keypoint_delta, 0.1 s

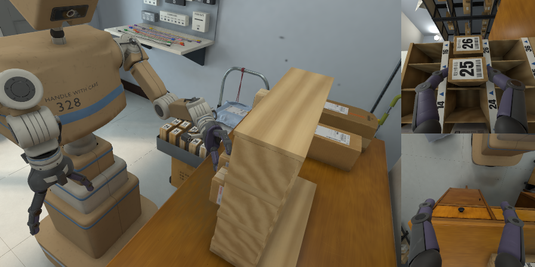R -291 509 370, 0 100 0, 50 0 87, 126, tips 0 -74 146, 0 74 147. L 96 391 431, 26 -1 -97, 1 100 -1, 62, tips 0 39 146, 0 -40 146. Base. Camera 915, 5 58 81, 100 -8 0

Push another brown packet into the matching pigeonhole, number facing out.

R500500500t500500500i500500500 L516500491501493500501510499t500501500i500499500 B500500500
